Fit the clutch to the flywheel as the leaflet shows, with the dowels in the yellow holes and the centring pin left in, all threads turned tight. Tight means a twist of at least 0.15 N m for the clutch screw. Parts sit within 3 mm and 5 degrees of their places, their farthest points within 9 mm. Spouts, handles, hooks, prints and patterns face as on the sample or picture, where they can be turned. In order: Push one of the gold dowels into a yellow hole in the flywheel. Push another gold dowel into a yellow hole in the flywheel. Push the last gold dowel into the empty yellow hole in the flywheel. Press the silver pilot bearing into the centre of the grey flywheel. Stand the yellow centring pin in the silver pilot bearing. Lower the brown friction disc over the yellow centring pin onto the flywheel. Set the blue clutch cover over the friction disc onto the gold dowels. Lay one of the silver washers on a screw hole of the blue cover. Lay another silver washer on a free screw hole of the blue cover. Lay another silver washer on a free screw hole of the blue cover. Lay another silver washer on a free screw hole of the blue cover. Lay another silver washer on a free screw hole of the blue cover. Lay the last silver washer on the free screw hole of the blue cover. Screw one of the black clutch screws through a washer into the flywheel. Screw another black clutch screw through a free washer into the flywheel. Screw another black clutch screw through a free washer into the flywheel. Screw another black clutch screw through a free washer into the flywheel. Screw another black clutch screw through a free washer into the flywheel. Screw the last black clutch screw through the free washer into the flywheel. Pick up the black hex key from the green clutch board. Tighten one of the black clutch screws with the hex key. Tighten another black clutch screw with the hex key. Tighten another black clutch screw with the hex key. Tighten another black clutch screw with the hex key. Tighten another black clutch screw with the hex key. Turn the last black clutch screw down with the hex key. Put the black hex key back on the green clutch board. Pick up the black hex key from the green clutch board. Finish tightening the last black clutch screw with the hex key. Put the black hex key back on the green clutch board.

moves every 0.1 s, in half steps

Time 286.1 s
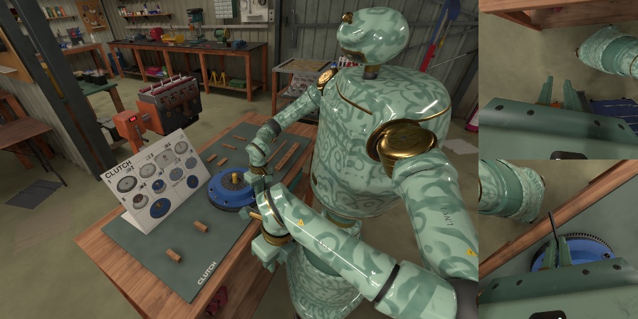C536 R509664417500600493418496443005e530624488 L512633328499600501578500562021e567581280

R500500503e506508500
R500496503
hold
R501498502
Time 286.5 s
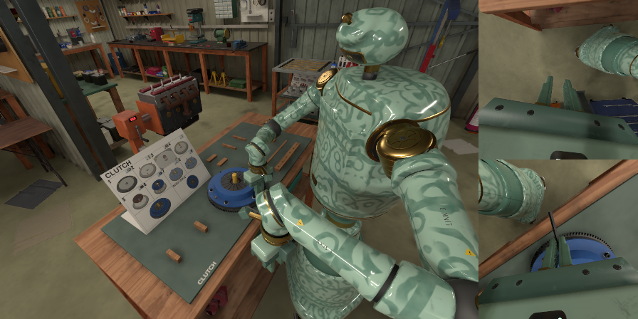C536 R508664418500600493418496443005e531625488 L512633328499600501578500562021e567582280

R501504502
R500506500
hold
hold
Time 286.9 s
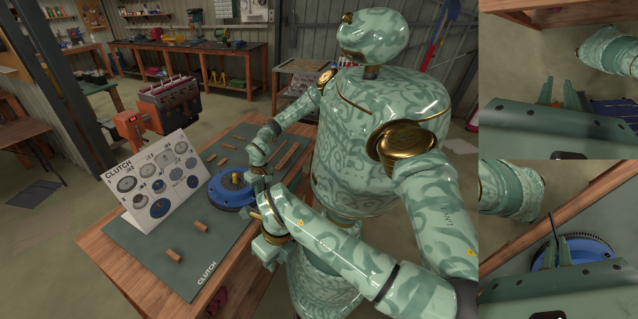C536 R509664418500600493418496443005e531625488 L512633328499600501578500562021e567581280

R500500500
R500496500
hold
R500498500
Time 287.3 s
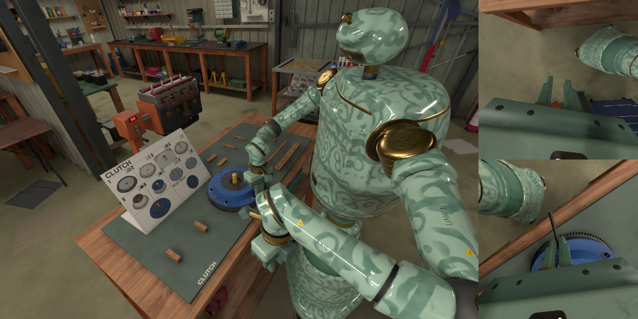C536 R508664418500600493418496443005e531625488 L512633328499600501578500562021e567582280

R500504500
R500506500
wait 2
R500502500
R500498500
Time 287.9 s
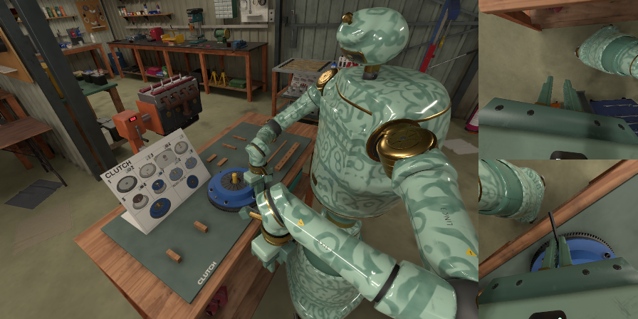C536 R508664418500600493418496443005e531625488 L512633328499600501578500562021e567582280

R500496500
R500490500
R503480500
R504470499503500500500
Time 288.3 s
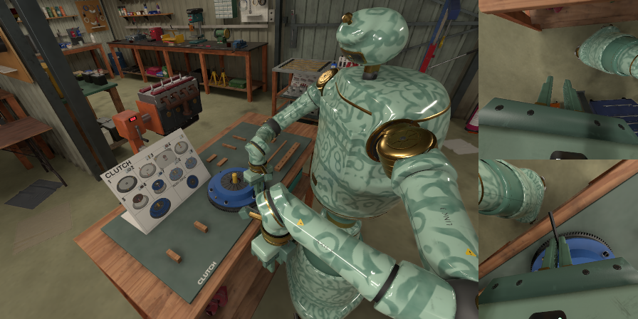C536 R508662418500600493418496443005e530624488 L512633328499600501578500562021e567582280

R503466495507498499500
R505470490510498499500
R506488492510500499500
R505504493508500501500
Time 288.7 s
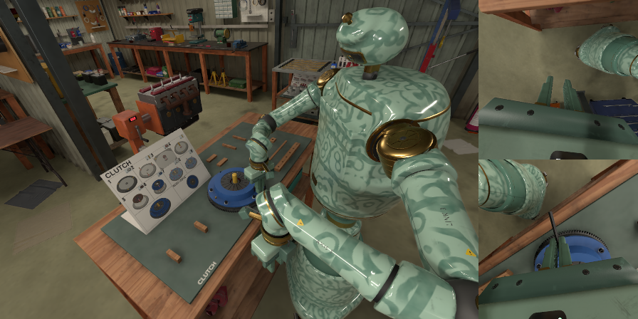C536 R509656416500600499418499443005e524617485 L512633328499600501578500562021e567581280

R505516496
R503522500e516520494
R503516500
R500504500500500500500
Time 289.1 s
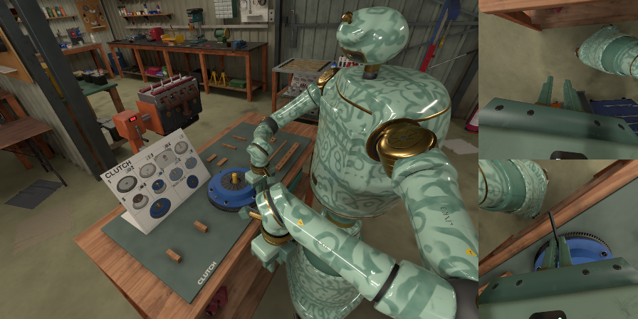C536 R510660416500600501418500443005e526619483 L512633328499600501578500562021e567581280

R500500500
hold
R501500502497500500500
R497506505489500499500
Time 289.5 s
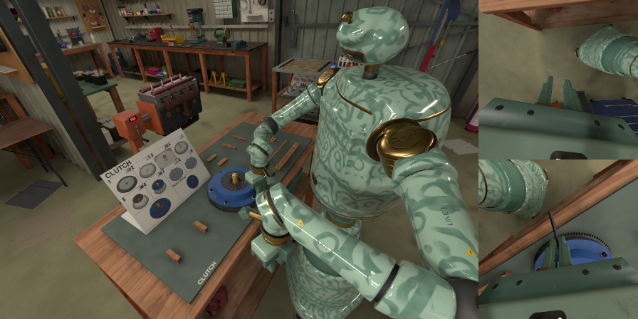C536 R510660415500600501418500442005e526620484 L512633328499600501578500562021e567581280

R492510512483500499500
R495512512486502499500
R498512507492502499500
R498508501
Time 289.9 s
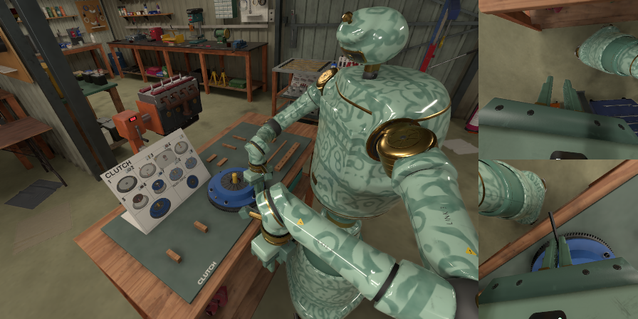C536 R509663418501600490418495443005e531625488 L512633328499600501578500562021e567581280

R500504500
R502506499
R501508502
hold
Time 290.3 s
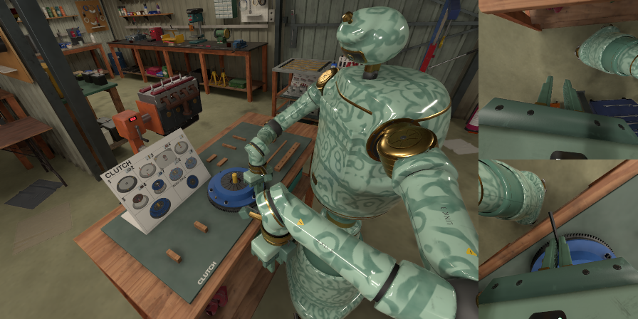C536 R509665418501600490418495443005e532626488 L512633328499600501578500562021e567581280

hold
hold
R497500497500516500500
R493502495500532500500
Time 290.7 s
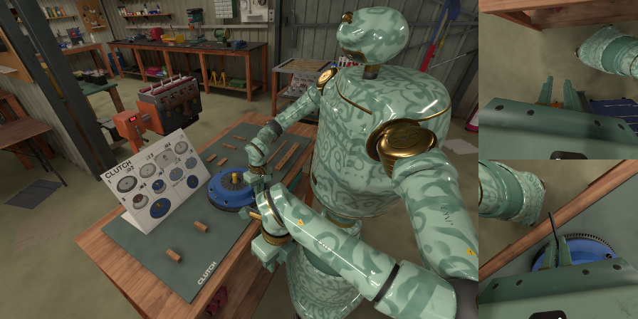C536 R508665417500600490415495447005e532626488 L512633328499600501578500562021e567581280

R490500495500538500500e501504492
R490500495500538500500
R489500496500538500500
R489500496498538501500
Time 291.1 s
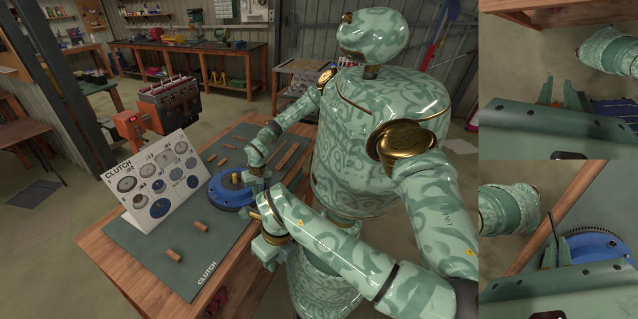C536 R506665416498600491404496474005e532626487 L512633328499600501578500562021e567581280

R490500498498538501500
R489500499500540500500
R489500499500540500500
R489500499498536501500
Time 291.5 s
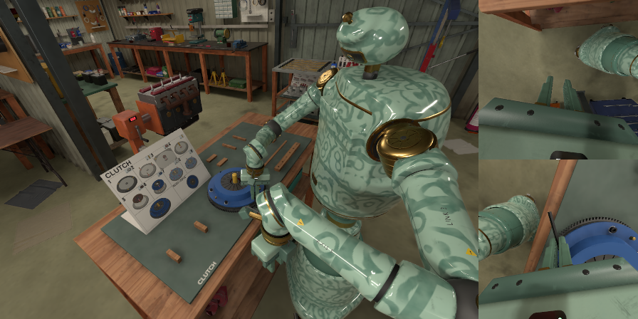C536 R504665416495600492400495502005e531625486 L512633328499600501578500562021e567581280

R493500501498524501500
hold
hold
R503500500500490500500e505506496
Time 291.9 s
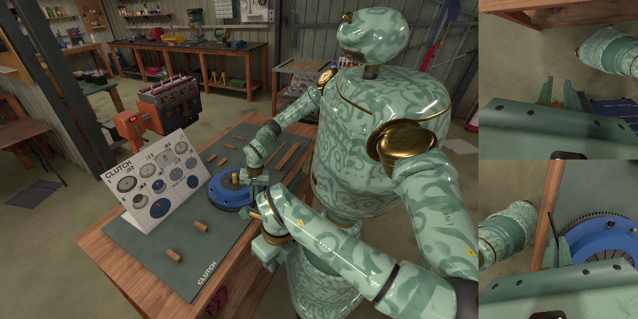C536 R503665416494600492401495511005e531625486 L512633328499600501578500562021e567581280

R506500500500480500500
R506498500500484500500
R504496499500492500500
R503494500
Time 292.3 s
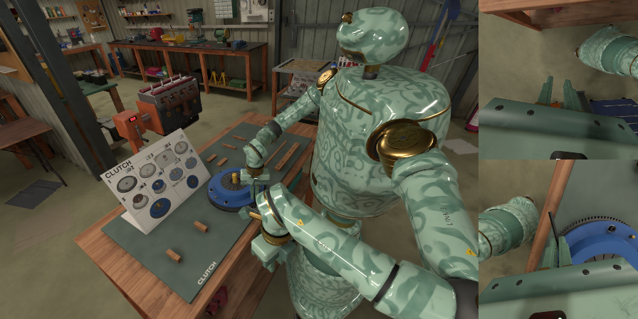C536 R504665416495600492400495500005e531625486 L512633328499600501578500562021e567581280

R502490499
R500478500500498500500
R497468500500496500500
R493472498502488499500
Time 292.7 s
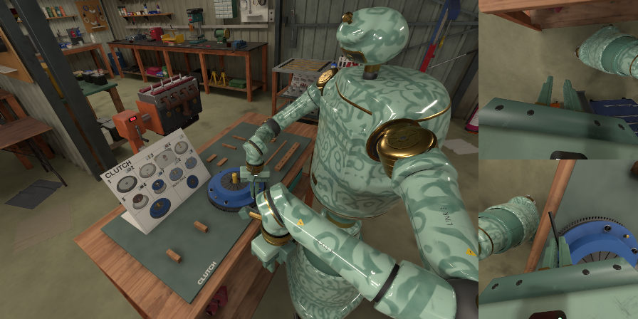C536 R503660416495599491400495498005e529623486 L512633328499600501578500562021e567581280

R487480498502480499500
R481486495504472499500
R475486495504468499500
R475488495503466500500e492492481
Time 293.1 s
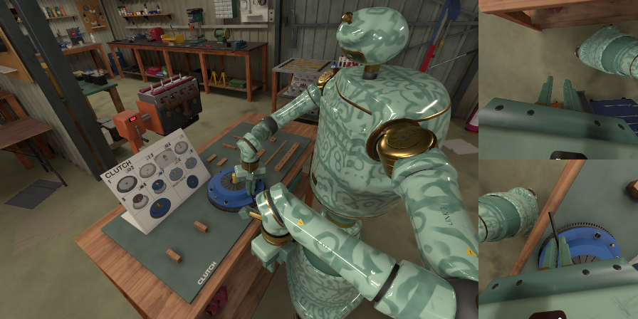C536 R499657415498600493402497478005e525619483 L512633328499600501578500562021e567581280

R475488495503464500500e493496480
R476492497503464500500e495494478
R475496495503466500500e495494478
R475500495504466502500
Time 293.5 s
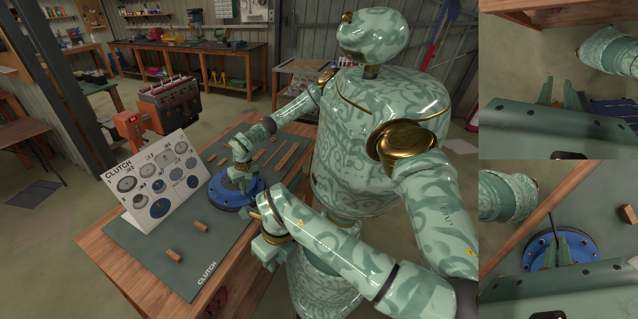C536 R493655414500600495412498453005e524618479 L512633328499600501578501562021e567581280

R475500495504464502500
R473496496504464502500
R473498496504466502500
R475500495504466502500
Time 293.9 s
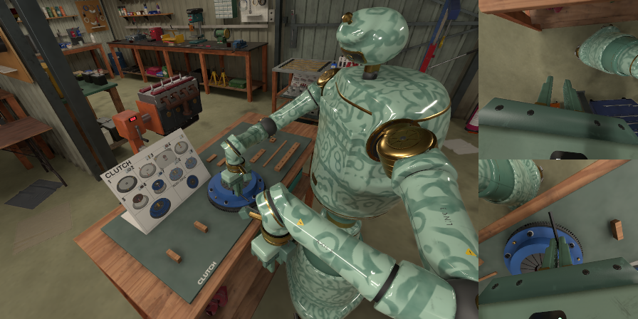C536 R487655413501600499428500430005e523616474 L512633328499600501578500562021e567581280

R478500495504468502500
R480504498501474502500
R486510499501482502500
R494522500501490502500
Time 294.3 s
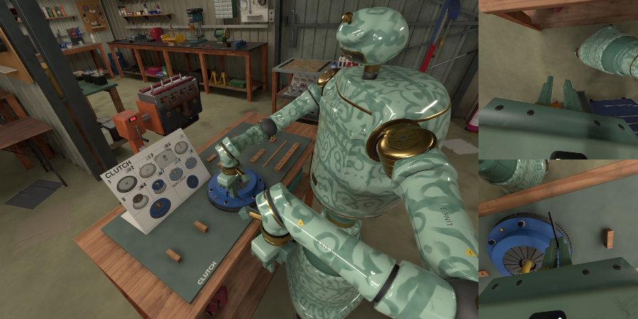C536 R483657412500600501444501417005e523615470 L512633328499600501578500562021e567581280

R499528498
R500520500
hold
hold
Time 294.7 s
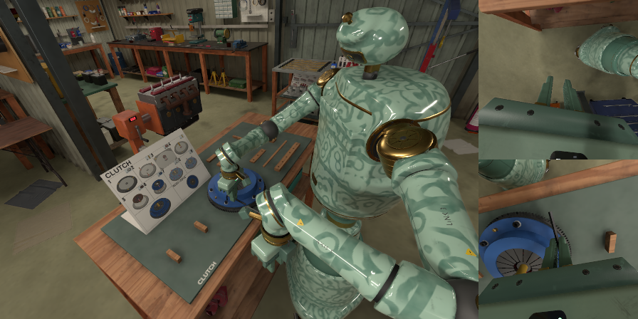C536 R483661412500600501445501417005e524617469 L512633328499600501578500562021e567581280

hold
hold
R494504505490500495500
R489510512482500491500
R491512511485500492500
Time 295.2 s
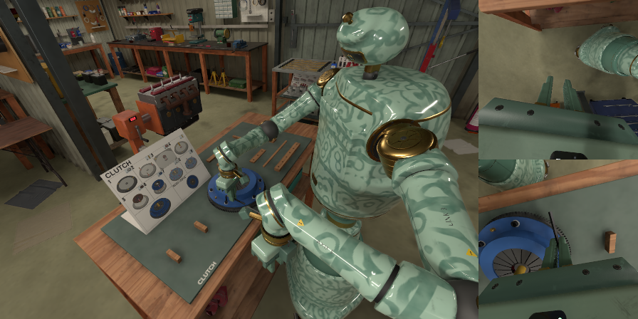C536 R481662413503600494445497417005e525618471 L512633328499600501578500562021e567581280

R497510505492500496500
R500506500
R502504499
R502504499
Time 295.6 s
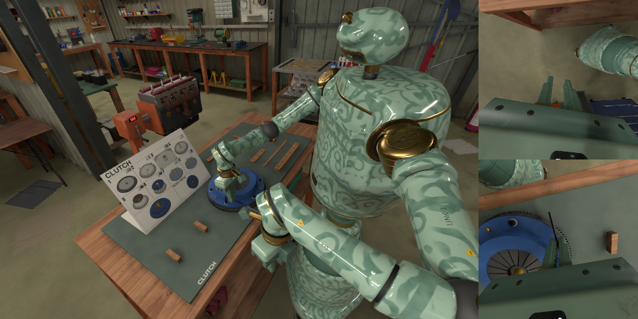C536 R481664414505599491445495417005e525619472 L512633328499600501578500562021e567581280

R501506502
R501506502
hold
hold
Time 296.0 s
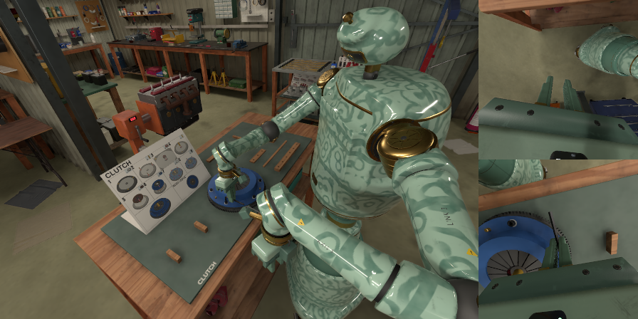C536 R481664414504599491445495417005e526619472 L512633328499600501578500562021e567581280

R500500503e503504495
R500496503
hold
hold
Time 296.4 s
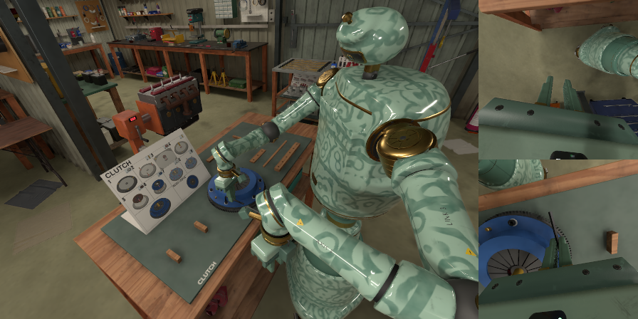C536 R481664414505599491445495417005e526620472 L512633328499600501578500562021e567581280

R501504502
R500506500
R500504500
hold
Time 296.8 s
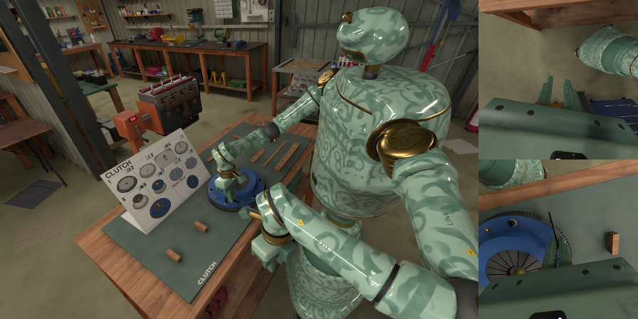C536 R481665414505599491445495417005e526620471 L512633328499600501578500562021e567581280

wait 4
R500498503
hold
hold
R497500497501516502500
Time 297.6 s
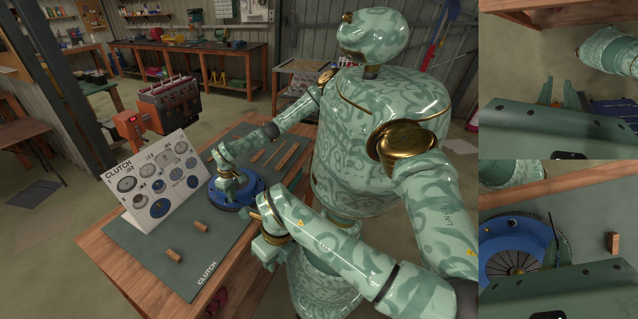C536 R481665414505599491445495417005e526620472 L512633328499600501578500562021e567581280

R495500494501532502500
R492500494500538500500
R492500494500538500500
R490500495500540500500
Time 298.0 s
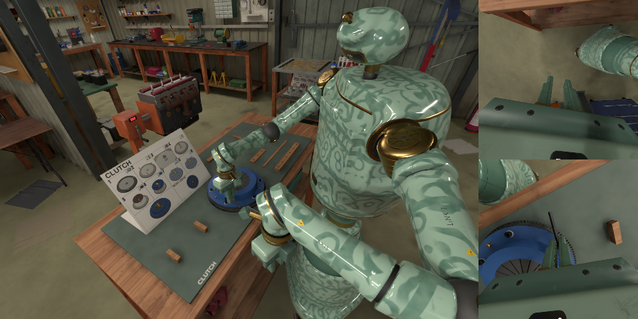C536 R479665413503599490426495433005e526620470 L512633328499600501578500562021e567581280

R490500495500540500500
R490500495500540500500
R489500496501540502500
R489500496501542502500
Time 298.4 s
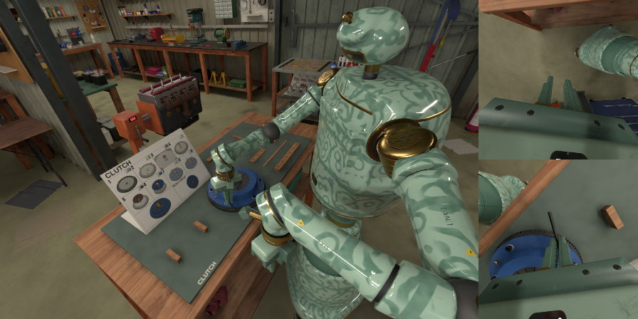C536 R477665411500599490410495457005e526619469 L512633328499600501578500562021e567581280

R490500498500540500500
R493500501500526500500
hold
R498500501
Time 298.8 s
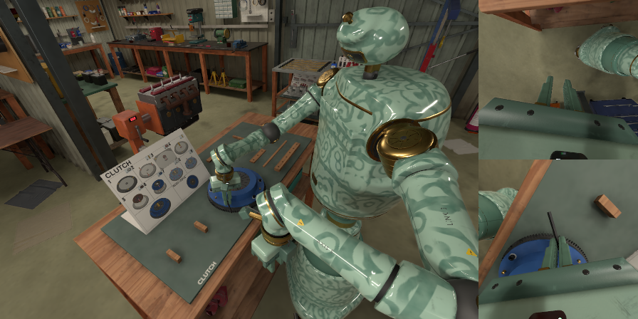C536 R476665411498599490404495473005e526619468 L512633328499600501578500562021e567581280

hold
R498500501501502502500
R501500502501494502500
R504500505500486500500
R504498505500488500500
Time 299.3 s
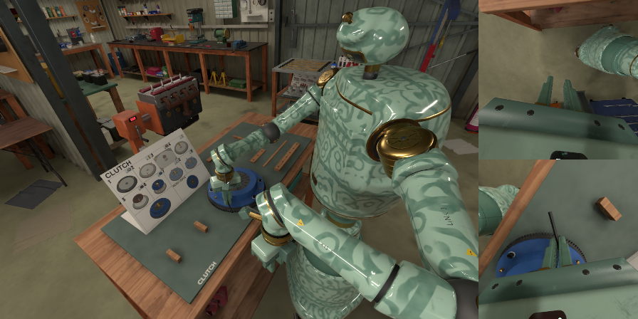C536 R476665411498599490406495467005e526619468 L512633328499600501578500562021e567581280

R503496503
R501494502
R501490502501498502500
R500478503501496502500
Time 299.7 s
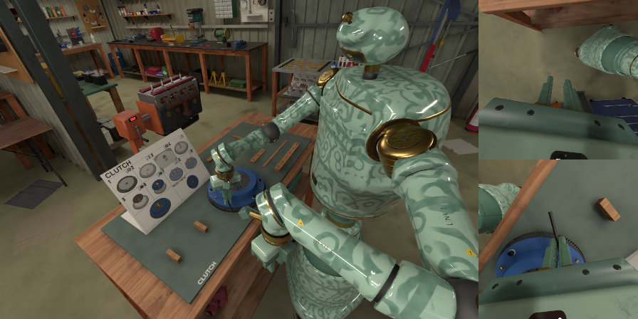C536 R476663411498599490406495466005e526619469 L512633328499600501578500562021e567581280

R500468506502494499500
R496470511502488499500
R491478521502482499500
R486482530504474499500
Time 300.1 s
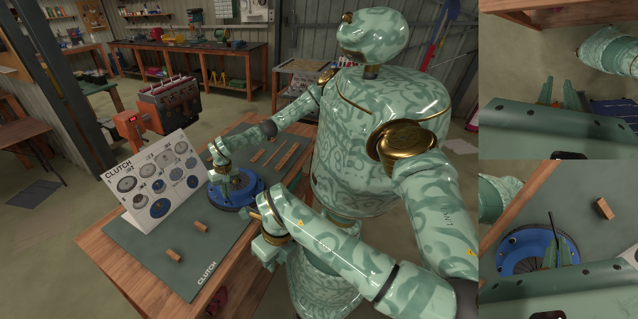C536 R475657415500600492411496455005e524616470 L512633328499600501578500562021e567581280

R481484537506468500500
R479488541506466500500
R479492541506466500500
R479494541507466502500
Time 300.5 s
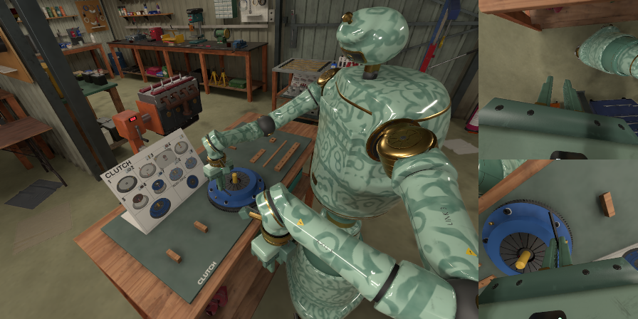C536 R470655423501600496425498434005e521613473 L512633328499600501578500562021e567581280

R481496540507466502500
R481498537504466502500
R481500534504468502500
R485504529504476502500
